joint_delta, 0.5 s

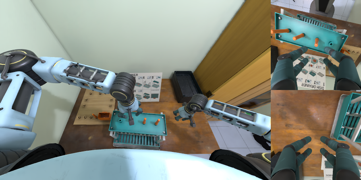R joints 33 75 -68 121 -121 69 134, 334 -300 209, 0 0 -100, -9 100 0, 22, tips 19 -19 131, 19 19 131, -19 19 131, -19 -19 131. L joints 92 29 -96 132 87 -82 26, 291 30 388, 1 -6 -100, -23 97 -6, 41, tips 18 29 131, 19 -29 131, -19 -29 131, -19 29 131. Torso joints 861. Base. Camera 125 0 830, 57 2 -82, 3 -100 0

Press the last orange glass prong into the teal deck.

R501500499500500500500501t500500499i500501500m500500500r500499500 L490628489482490499477501t500500500i500500500m500500500r500500500 B500500500
